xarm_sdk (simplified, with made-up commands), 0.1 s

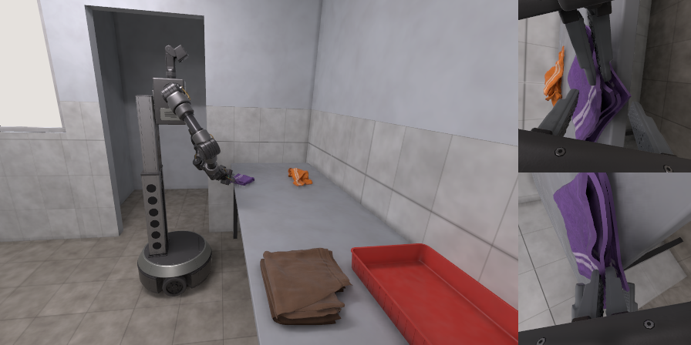R 445 -87 30, 59 66 -47, -31 -35 -88, 5. L 436 -45 23, 84 -36 -41, -37 16 -91, 64. Base. Camera 186 -1798 638, 25 92 -30, 97 -24 4
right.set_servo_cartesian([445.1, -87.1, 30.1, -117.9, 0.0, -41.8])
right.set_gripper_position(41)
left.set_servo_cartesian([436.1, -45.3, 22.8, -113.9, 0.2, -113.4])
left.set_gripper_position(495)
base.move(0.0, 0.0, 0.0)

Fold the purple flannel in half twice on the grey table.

right.set_servo_cartesian([445.2, -87.0, 30.1, -117.9, 0.0, -41.8])
right.set_gripper_position(1)
left.set_gripper_position(451)
base.move(0.1, 0.0, 0.0)
